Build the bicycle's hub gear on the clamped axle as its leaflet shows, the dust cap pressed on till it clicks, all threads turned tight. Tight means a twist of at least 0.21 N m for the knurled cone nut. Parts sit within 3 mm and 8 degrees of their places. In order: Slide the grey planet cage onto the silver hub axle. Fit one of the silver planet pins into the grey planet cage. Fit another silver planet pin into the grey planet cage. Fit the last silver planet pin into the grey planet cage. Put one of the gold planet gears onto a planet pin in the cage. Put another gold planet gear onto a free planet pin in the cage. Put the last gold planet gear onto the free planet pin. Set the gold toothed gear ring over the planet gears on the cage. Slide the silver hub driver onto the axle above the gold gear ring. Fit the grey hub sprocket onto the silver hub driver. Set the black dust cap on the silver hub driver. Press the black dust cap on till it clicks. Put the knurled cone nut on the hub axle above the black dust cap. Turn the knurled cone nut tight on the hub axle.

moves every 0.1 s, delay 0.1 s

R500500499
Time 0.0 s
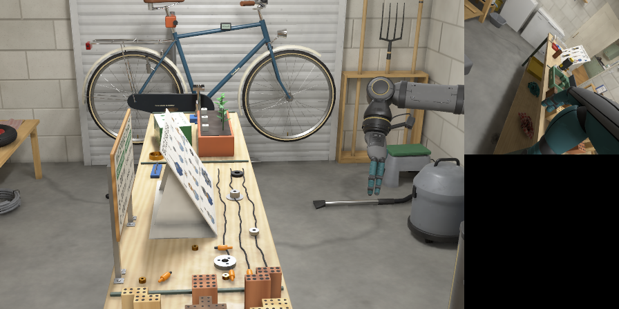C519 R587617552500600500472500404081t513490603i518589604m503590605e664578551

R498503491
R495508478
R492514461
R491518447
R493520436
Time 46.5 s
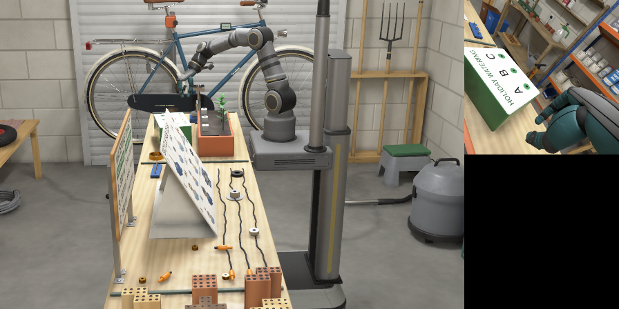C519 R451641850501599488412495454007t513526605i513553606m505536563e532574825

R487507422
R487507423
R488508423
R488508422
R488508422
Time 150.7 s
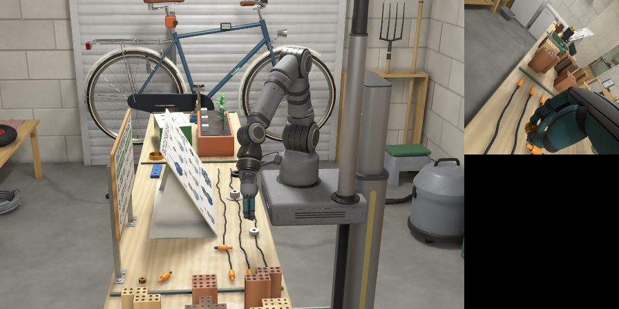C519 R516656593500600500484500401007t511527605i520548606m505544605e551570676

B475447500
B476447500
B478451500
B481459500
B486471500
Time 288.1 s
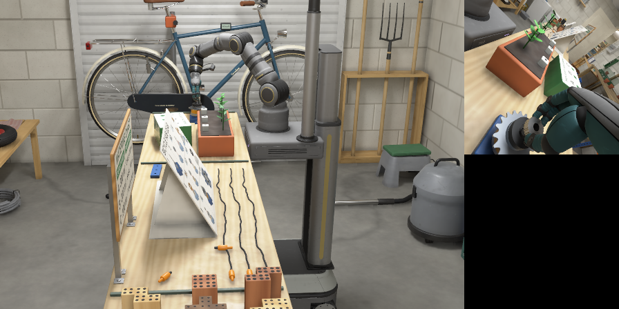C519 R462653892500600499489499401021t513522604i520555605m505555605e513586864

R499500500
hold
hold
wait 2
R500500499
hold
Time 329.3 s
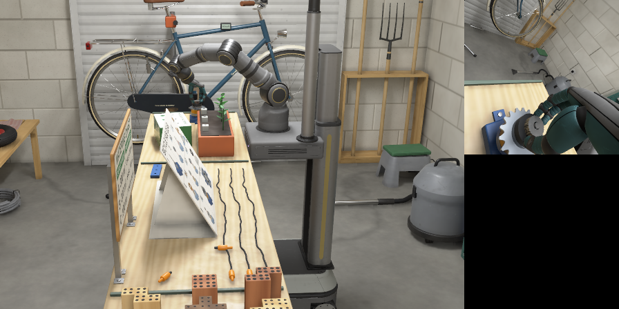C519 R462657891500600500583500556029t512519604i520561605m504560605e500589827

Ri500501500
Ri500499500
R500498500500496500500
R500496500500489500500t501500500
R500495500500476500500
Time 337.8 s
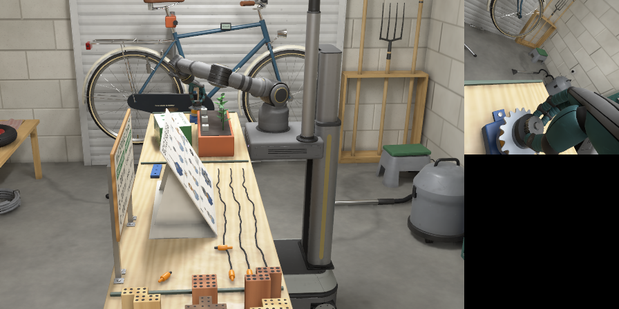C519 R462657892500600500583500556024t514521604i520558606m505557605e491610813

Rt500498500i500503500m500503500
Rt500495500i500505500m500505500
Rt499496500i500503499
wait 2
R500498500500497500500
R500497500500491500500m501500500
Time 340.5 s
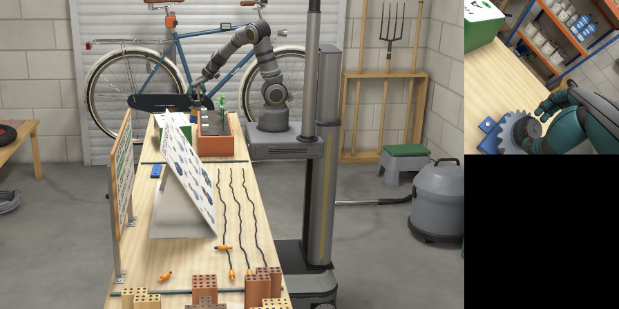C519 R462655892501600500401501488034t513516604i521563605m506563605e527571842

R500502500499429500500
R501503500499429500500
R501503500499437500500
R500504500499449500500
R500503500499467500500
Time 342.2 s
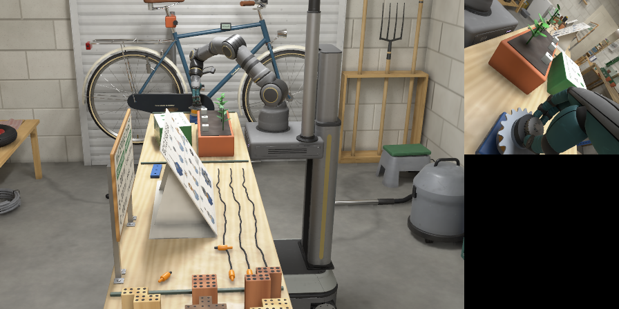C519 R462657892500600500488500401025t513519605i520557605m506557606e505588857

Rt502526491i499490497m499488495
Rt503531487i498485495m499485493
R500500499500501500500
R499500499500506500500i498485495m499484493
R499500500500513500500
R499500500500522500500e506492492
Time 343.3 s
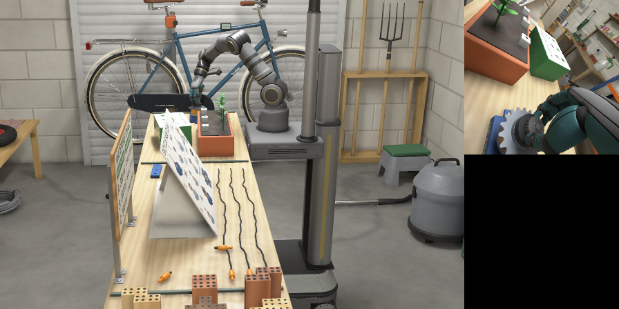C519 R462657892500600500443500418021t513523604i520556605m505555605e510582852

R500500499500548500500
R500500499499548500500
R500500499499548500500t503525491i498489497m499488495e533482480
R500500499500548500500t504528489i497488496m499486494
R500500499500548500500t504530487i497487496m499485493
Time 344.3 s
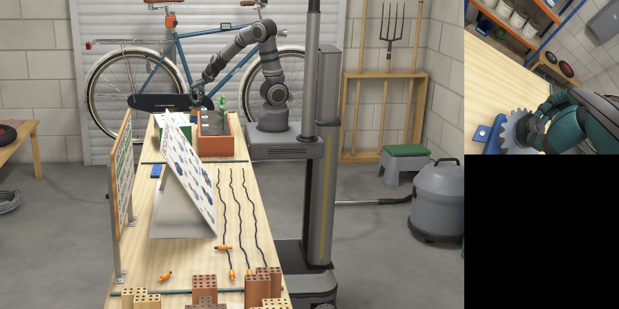C519 R462657892501600499409501542020t511524604i520557605m505557605e536569839

R499500500501533500500
R499499500501531500500
R500499500501528499500t508528488
R500499500501524499500
R500500500501522499500t511528488m499482492
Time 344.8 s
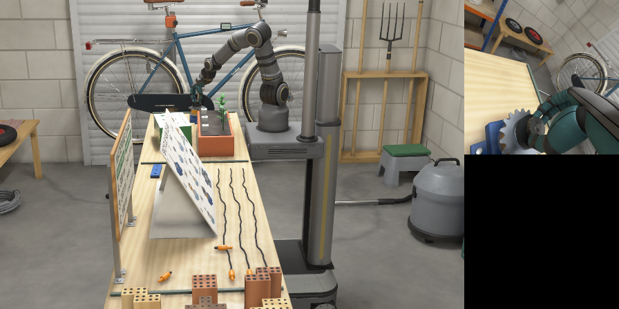C519 R462657892499600499439500579020t508524603i520556605m506557606e528572824

R500500500500520499500
R500500500500516499500
R500500500500510499500
Rt512529488
hold
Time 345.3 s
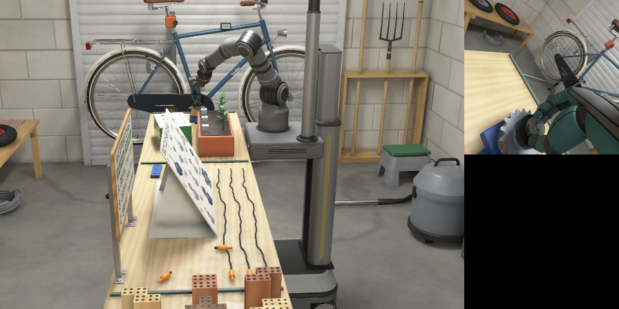C519 R462657892499600500461500592020t508524603i520556605m506557606e519579812

Rt513529487
hold
R500500499500501499500
R499500499500503500500t513529487i497485495
R499499499500506500500
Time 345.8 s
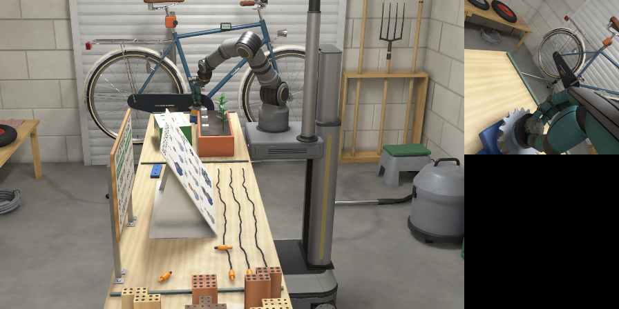C519 R462657892500600500463500593020t510524604i520556605m506556605e519580811

R499499499500507499500
R498500499500506499500
R498500499500504499500t514529487i497483494
hold
hold
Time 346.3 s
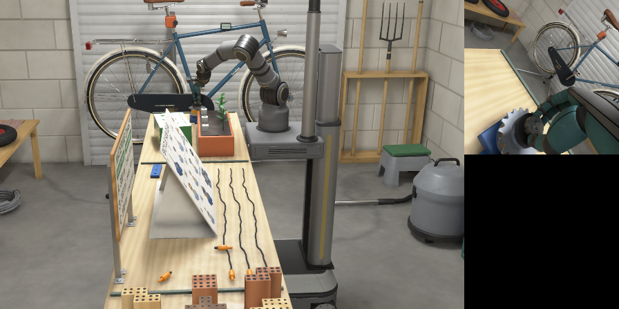C519 R462657892500600500470500596020t510524604i520557605m506555605e517582809

hold
Rt506529487
Rt503517494i499491497m499491496
Rt500502500i500499500m500499500
Rt500499500i500501500m500501500
Rt500498500i499501500m501501500
Rt501498500i499502500m500501500
Rt501498500i500502500m500502500
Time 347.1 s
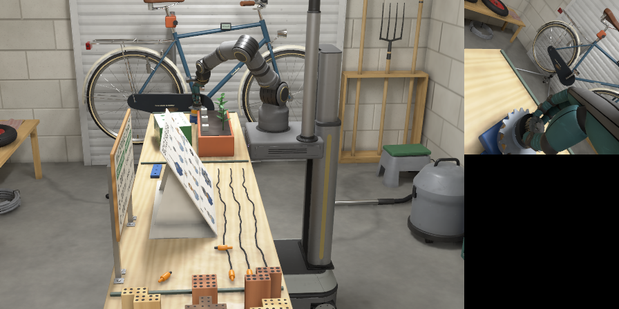C519 R462657892500600500471500596024t516522604i520559605m505558606e516582808

Rt499493500i500507500m500506499
Rt497494500i500507500m500506499
Ri500504500
Rt497498500i500499500m500501500
hold
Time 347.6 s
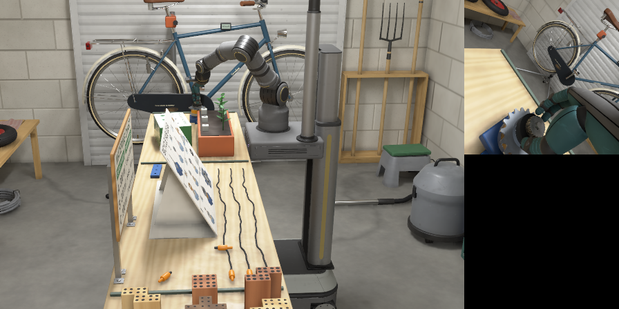C519 R462657891500600500471500596037t514515604i520565605m505565605e516583808

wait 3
R500500501
hold
hold
R500499502t500505500i500495500m500496500
hold
R500499502i500495500m500495500
Rt500504500i500495500m500496500
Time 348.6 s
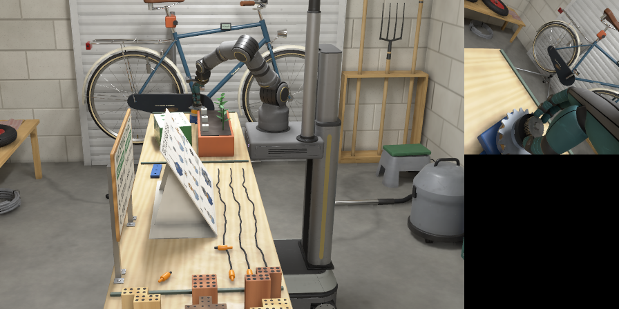C519 R462657892500600500471500596029t513519604i520559605m505561605e516582809

Rt500503500i500495500m500496500
R499500501t500504500i500499500m500496500
Rt500499500m500496500
Rm500495500
R500500500500503500500t500507498i499495499m500498499
R500500500500506500500t502522494i499489497m500493497
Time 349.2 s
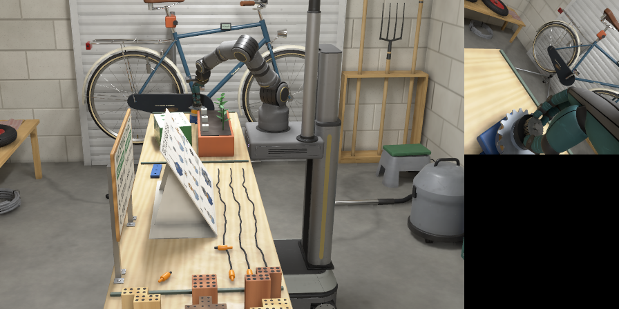C519 R462657892500600500471500596025t513519605i520558606m505555605e516582809

R500500500500509500500t502523493i499488497m500492496
R500500501500511500500t502524492i498487496m500490496
R499500501500511500500t503525491i498487496m499489495
R499500501500512500500e488516490
R500500501500511500500t506529488i497485495m499487494
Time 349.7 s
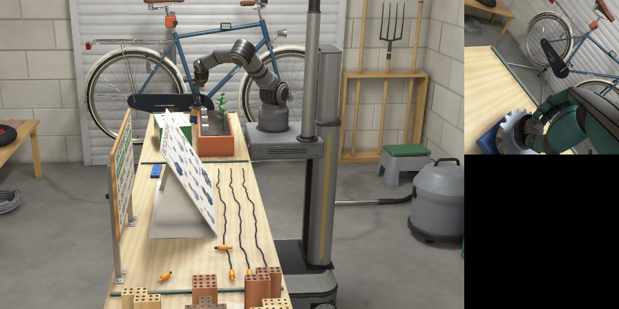C519 R462657892500600500483500599021t511522604i520555605m506555605e513587806

R500499501500510500500t507532486i497484494m500486493
Rt508534485i497483494m500485493
hold
Rt509534484
Rt510534484
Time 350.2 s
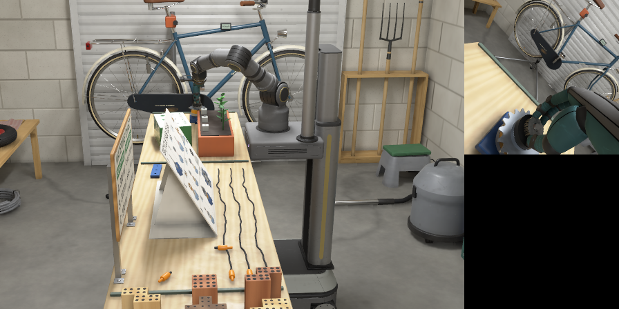C519 R462657892500600500495500600020t509523604i521555605m507555605e509591803

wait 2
R500500501500502500500
R500500501500504500500
R500500501500506500500t511534484i496483493m497484492
R499500501500506500500
hold
Rm501486493
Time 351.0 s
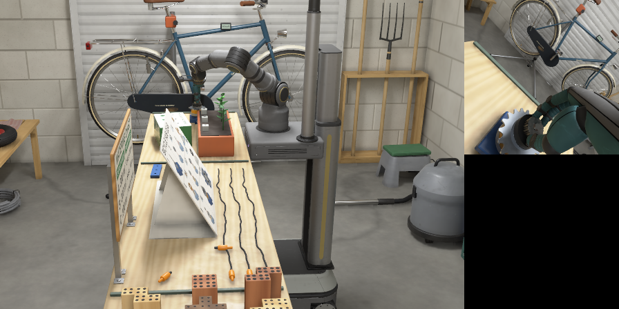C519 R462657892500600500500500600019t510523604i520555605m504554604e508593803

R499499501t512534483i498482493m502488494
hold
hold
Rt508526490i498486495m499490496
Rt503509498i499495499m500497499
Rt500499500i499500500m500501500
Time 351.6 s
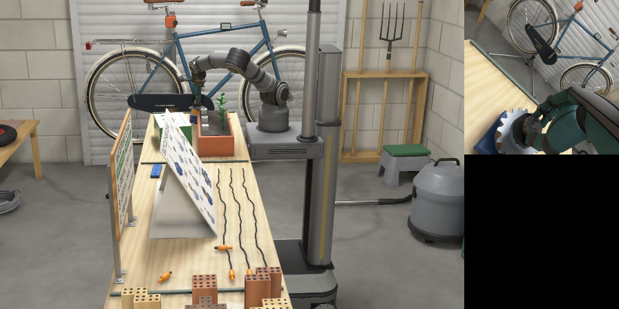C519 R463657892500600500501500600019t512523604i521556605m505553604e508593803

Rt500499500i499501500
Rt501499500i499502500m500502500
Rt501499500i500503500m500502500
Rt502495500i500506500m500506500
Rt502493500i500506500m500509500
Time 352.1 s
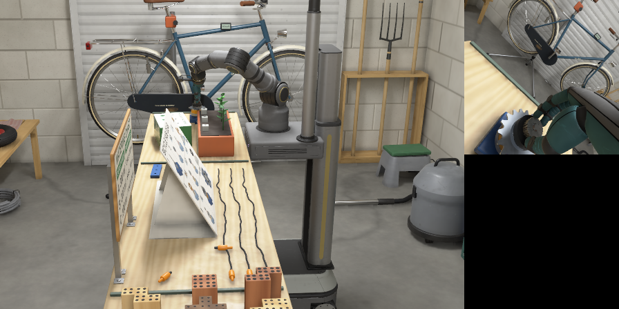C519 R462657892500600500501500600026t511519604i520559605m505556605e508593803

Rt502494500
Rt501498500m500503501
Rt500501500
hold
Rt500501500
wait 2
Rt500495500i500505500m501506500
Rt500493500i500507500m501507500
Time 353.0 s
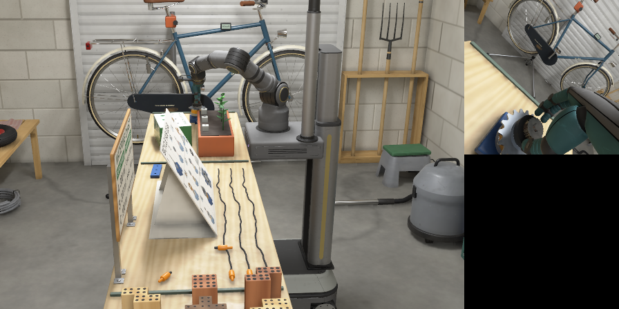C519 R462657892500600500501500600036t513515604i520564605m505563606e508593803

hold
hold
hold
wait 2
R500499500
R500493500
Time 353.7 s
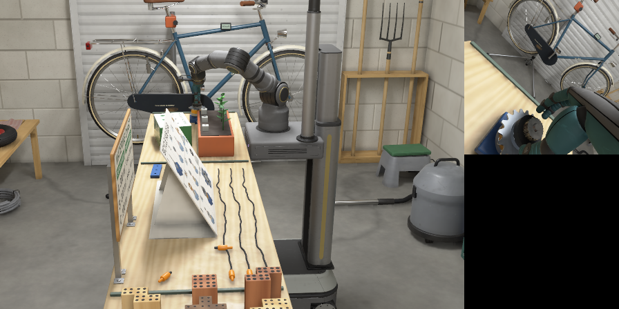C519 R462657892500600500501500600050t513508604i520571605m506570605e508593803

R500485501
R501477500
R504472499
R508467496
R514460492
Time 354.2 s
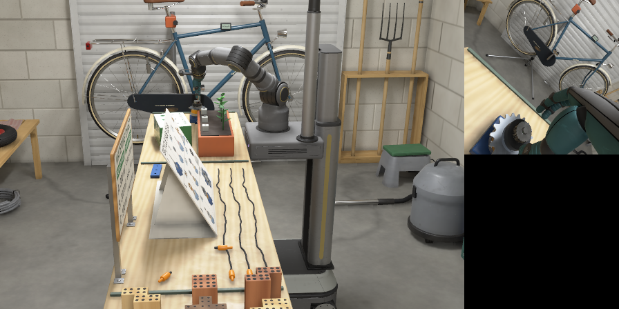C519 R463649892500600500501500600050t513508604i520571605m506570605e510591802

R519454490
R521451488
R520454489
R516462491
R511474494
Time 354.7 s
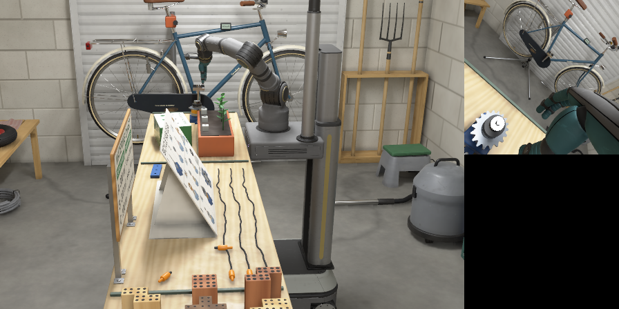C519 R471629887500600500501500600050t513508604i520571605m506570605e520587798

R506486498
hold
hold
hold
hold
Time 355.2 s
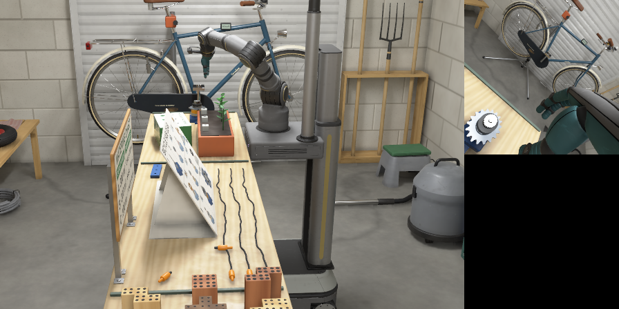C519 R473624886500600500501500600050t513508604i520571605m506570605e522586797

hold
hold
hold
hold
hold
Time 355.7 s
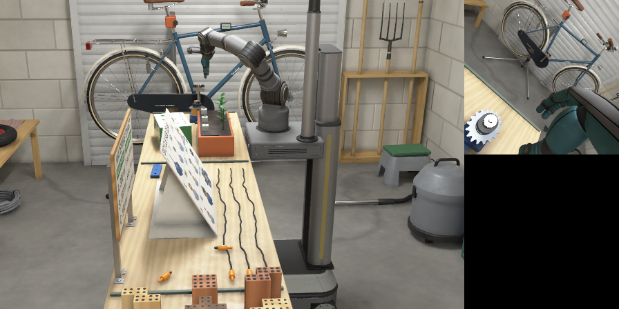C519 R473625886500600500501500600050t513508604i520571605m506570605e522586797

done
